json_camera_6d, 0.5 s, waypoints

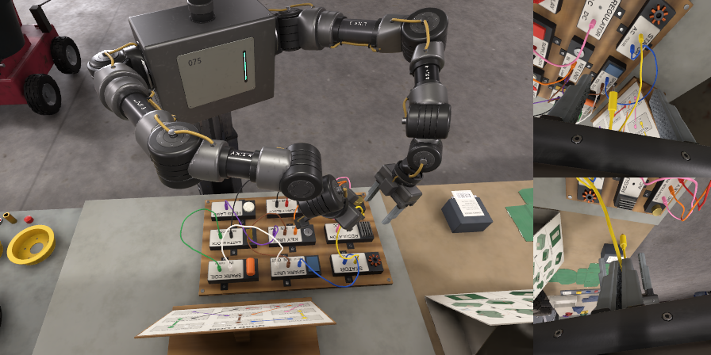R 208 85 798, 50 23 83, -55 -66 51, 2. L 306 85 883, -30 69 66, 40 72 -57, 70. Base. Camera 1032, 0 -62 -79
{"right": {"position": [0.208, 0.085, 0.798], "rotation": [-0.667, 0.716, 0.208, -0.549, -0.660, 0.512], "gripper": 0.002}, "left": {"position": [0.306, 0.085, 0.883], "rotation": [0.866, -0.098, 0.490, 0.403, 0.717, -0.568], "gripper": 0.070}, "base": [0.000, 0.000, 0.000]}

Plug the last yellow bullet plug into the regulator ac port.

{"right": {"position": [0.210, 0.084, 0.797], "rotation": [-0.662, 0.718, 0.216, -0.549, -0.660, 0.513], "gripper": 0.000}, "left": {"position": [0.306, 0.085, 0.880], "rotation": [0.869, -0.108, 0.482, 0.402, 0.721, -0.565], "gripper": 0.070}, "base": [0.000, 0.000, 0.000]}
